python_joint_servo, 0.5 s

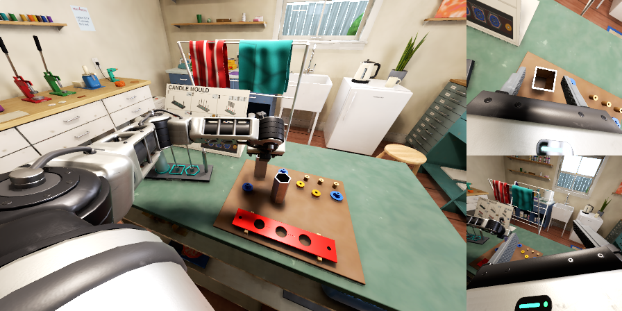R joints 53 56 -3 137 -101 64 3, 394 -161 457, 74 67 -7, 63 -66 40, 110. L joints 70 51 -76 109 -141 93 90, 524 283 109, 52 35 -78, 57 -82 1, 72. Torso joints 433. Base. Head 41 38. Camera 105 57 459, 60 52 -61, 66 -75 0
right.servo_j([0.932, 0.983, -0.047, 2.394, -1.771, 1.117, 0.046])
right.gripper.move(0.110)
left.servo_j([1.228, 0.884, -1.325, 1.909, -2.456, 1.623, 1.566])
left.gripper.move(0.072)
torso.move(0.433)
base.move(0.000, 0.000, 0.000)
head.move(0.719, 0.656)

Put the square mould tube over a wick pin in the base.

left.servo_j([1.228, 0.882, -1.325, 1.907, -2.457, 1.623, 1.566])
left.gripper.move(0.001)
head.move(0.717, 0.656)
